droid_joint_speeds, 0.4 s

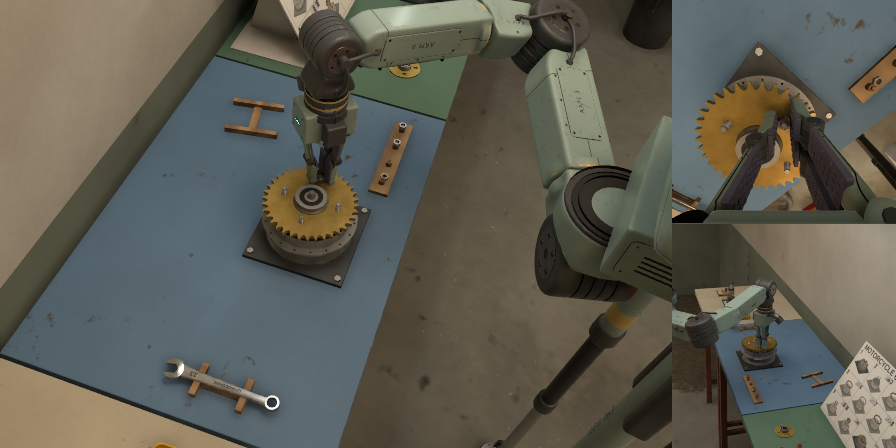R joints 66 102 -76 117 -73 97 92, 639 -43 107, 0 0 -100, -64 -77 0, 13. Torso joints 618. Base. Camera 337 621 903, 23 -57 -79, -89 -46 8

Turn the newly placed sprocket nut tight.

[0.07, 0.22, -0.12, 0.03, 0.13, -0.21, 1.80, 0.93, 0.001, 0.000, 0.000, 0.000]
